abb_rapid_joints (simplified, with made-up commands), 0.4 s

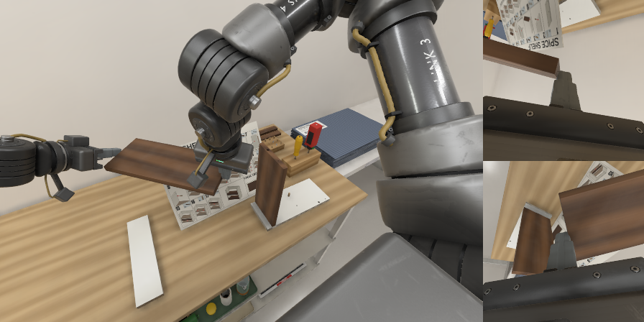R joints 133 19 -115 135 -70 10 -114, 440 -189 345, 29 -15 -94, 71 70 11, 0. L joints 88 31 -83 95 -38 -8 98, 668 34 346, 48 -70 -53, 79 60 -7, 0. Torso joints 856. Base. Head -31 42. Camera 123 -42 699, 64 -38 -67, -51 -86 0
T_ROB_R: MoveAbsJ [133.0,19.1,-115.0,134.8,-70.0,9.6,-114.2], v10, fine, tool0;
T_ROB_R: g_MoveTo 0.0;
T_ROB_L: MoveAbsJ [88.3,31.4,-83.3,95.4,-38.2,-7.9,98.5], v10, fine, tool0;
T_ROB_L: g_MoveTo 0.0;
Set_torso [856.4];
Set_base [0.0,0.0,0.0];
Set_head [-30.9,41.9];

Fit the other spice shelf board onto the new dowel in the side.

T_ROB_R: MoveAbsJ [132.1,21.0,-113.3,133.5,-67.6,11.0,-116.7], v40, fine, tool0;
T_ROB_R: g_MoveTo 0.3;
T_ROB_L: MoveAbsJ [90.1,32.3,-83.4,97.5,-42.9,-7.0,102.6], v40, fine, tool0;
Set_head [-31.0,41.9];
